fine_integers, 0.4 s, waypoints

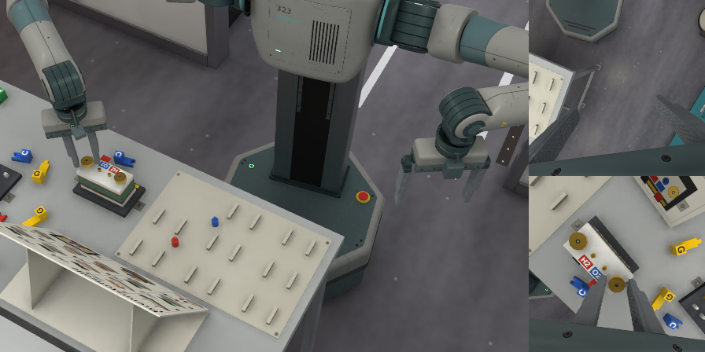R 505 -409 953, 0 0 -100, 52 -85 0, 36. L 449 360 1092, 0 0 -100, -39 92 0, 128. Base. Camera 1326 264 2279, -56 -17 -81, -31 95 2
50518,-40895,95269,30210,8497,-8,3587,44895,35992,109207,-6176,30799,8,12800,0,0,0

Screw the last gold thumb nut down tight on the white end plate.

50469,-40931,95300,21726,22643,-9,3587,44886,36003,109191,-6180,30804,-15,12800,1,2,2
